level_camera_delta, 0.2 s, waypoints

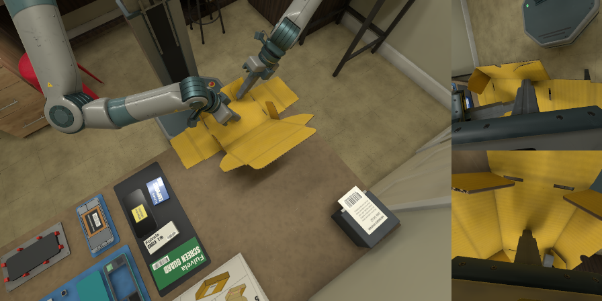R 0 699 399, 44 88 19, -53 8 84, 0. L 16 687 490, -52 83 -21, 68 55 49, 0. Base. Camera 718, -5 93 35, 100 6 0

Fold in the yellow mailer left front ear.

R499509499500500501500 L508497501498499502501 B500500500
